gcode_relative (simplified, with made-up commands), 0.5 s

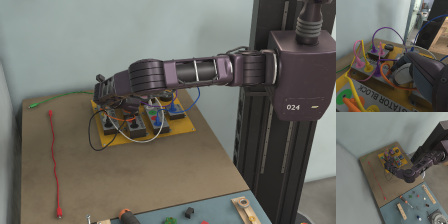R -111 -533 41, -56 -21 -80, -33 94 -1, 0, tips 13 31 104, 14 49 106, 6 38 53, -8 36 47, -19 35 43. Base. Camera 1135 -399 829, -84 1 -55, 1 100 -1

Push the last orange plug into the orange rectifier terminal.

G91 G1 X0.6 Y1.6 Z0.1 A0.1 B-0.1 C8.8 S0.0
